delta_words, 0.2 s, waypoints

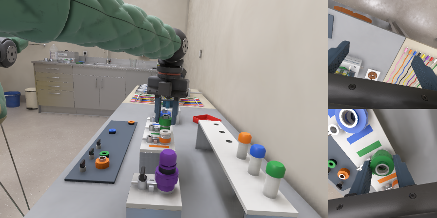R 18 182 559, 0 100 0, 96 0 -27, 38. L -303 -32 1169, 0 100 0, -13 0 99, 110. Base. Camera 335, 2 26 96, 100 -7 0

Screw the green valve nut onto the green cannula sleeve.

R right 0 cw 26 close 10 L right 0 B500500500
